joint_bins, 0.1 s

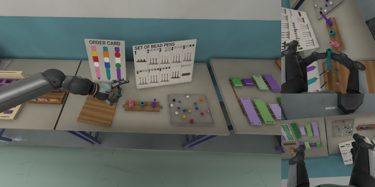R joints 2 141 -2 102 -77 50 16, 392 -501 536, 0 0 -100, 0 100 0, 126, tips 0 -75 145, 23 74 147, 0 74 147, -23 74 147. L joints 42 64 -63 121 -44 -9 100, 463 129 178, 26 -61 -74, -80 29 -52, 8, tips 0 15 129, 23 -84 142, 0 -10 130, -23 -84 142. Torso joints 852. Base. Head 2 59. Camera 121 2 763, 52 2 -85, 4 -100 0

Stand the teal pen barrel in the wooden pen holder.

128 128 128 128 128 128 128 255 128 128 128 128 128 128 128 128 128 128 128 128 126 118 131 121 130 135 146 0 128 128 128 128 128 128 128 128 128 128 128 128 128 128 128 128 128 128
